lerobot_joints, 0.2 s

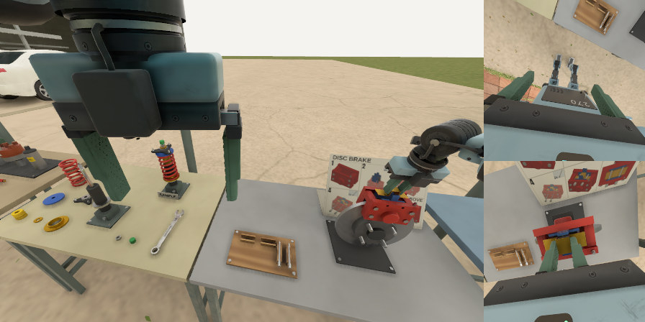R joints 131 62 -119 84 -86 72 32, 555 -470 320, 25 -5 -97, -19 -98 0, 24. L joints 151 26 -86 108 -44 98 -93, 290 71 562, 0 0 -100, 0 -100 0, 110. Torso joints 481. Base. Camera 149 0 684, 84 0 -54, 0 -100 0
{"right_j1.pos": 130.7, "right_j2.pos": 61.5, "right_j3.pos": -119.0, "right_j4.pos": 84.1, "right_j5.pos": -85.6, "right_j6.pos": 71.7, "right_j7.pos": 31.9, "right_grip.pos": 21, "left_j1.pos": 150.7, "left_j2.pos": 25.9, "left_j3.pos": -86.0, "left_j4.pos": 107.8, "left_j5.pos": -44.0, "left_j6.pos": 98.3, "left_j7.pos": -93.0, "left_grip.pos": 100, "t1.pos": 481.2, "forward.pos": 0.0, "left.pos": 0.0, "turn_left.pos": 0.0}

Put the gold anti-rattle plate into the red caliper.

{"right_j1.pos": 129.0, "right_j2.pos": 61.7, "right_j3.pos": -119.2, "right_j4.pos": 84.5, "right_j5.pos": -86.4, "right_j6.pos": 69.9, "right_j7.pos": 32.5, "right_grip.pos": 17, "left_j1.pos": 150.7, "left_j2.pos": 26.0, "left_j3.pos": -86.0, "left_j4.pos": 107.9, "left_j5.pos": -43.9, "left_j6.pos": 98.3, "left_j7.pos": -93.0, "left_grip.pos": 100, "t1.pos": 481.2, "forward.pos": 0.0, "left.pos": 0.0, "turn_left.pos": 0.0}
